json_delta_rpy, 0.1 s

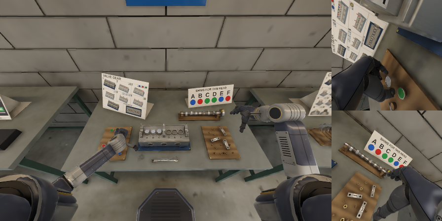R 467 -390 247, 0 0 -100, 100 0 0, 96, tips 15 -12 123, 21 106 124, 4 106 125, -13 107 122, -28 104 102. L 468 309 36, 8 49 -87, -99 16 0, 25, tips 15 -19 125, 15 -75 126, 7 -43 74, -10 -40 66, -21 -39 59. Base. Head 0 49. Camera 111 0 742, 66 0 -75, 0 -100 0

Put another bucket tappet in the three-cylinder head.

{"left": {"grip": 0.16}}
